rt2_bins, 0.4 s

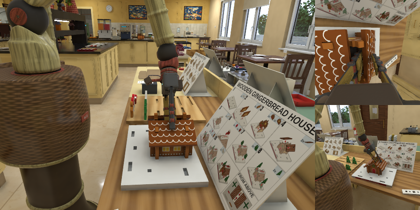R 563 -76 131, 11 -57 -82, 17 -80 58, 27. Base. Camera 594 -718 445, -12 93 -35, 99 13 1

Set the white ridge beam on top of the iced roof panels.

0 125 142 152 128 128 128 202 128 128 128
